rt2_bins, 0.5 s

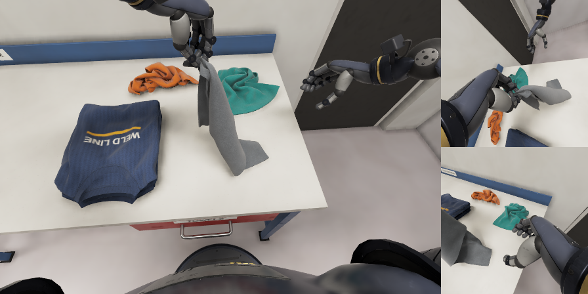R 507 -298 1019, -10 55 -83, 98 18 0, 60, tips 15 10 124, 21 84 125, 4 84 125, -13 85 122, -28 87 109. L 473 2 1171, 3 -4 -100, -60 80 -5, 1, tips 19 -42 122, 21 -60 126, 4 -56 124, -12 -53 122, -27 -55 110. Base. Head -6 57. Camera 119 -7 1407, 54 -5 -84, -10 -100 0

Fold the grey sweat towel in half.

0 128 128 169 128 128 128 96 128 128 128 128 128 128 128 128 128 128 128 128 128 128 128 128 128 169 128 128 128 255 128 128 128 128 128 128 128 128 128 128 128 128 128 128 128 128 128 128 128 128
